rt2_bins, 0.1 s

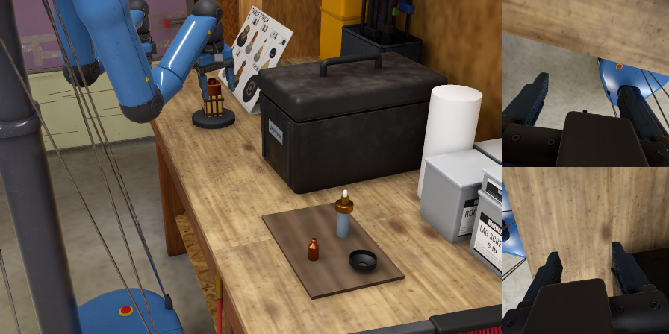R 414 51 182, 13 11 -99, 99 5 14, 68. L 281 423 121, 1 1 -100, 0 -100 -1, 94. Base. Camera -49 -1381 728, 32 82 -47, 93 -37 -1

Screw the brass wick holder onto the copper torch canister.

0 127 109 127 126 125 132 71 128 128 128 128 128 128 0 128 128 128
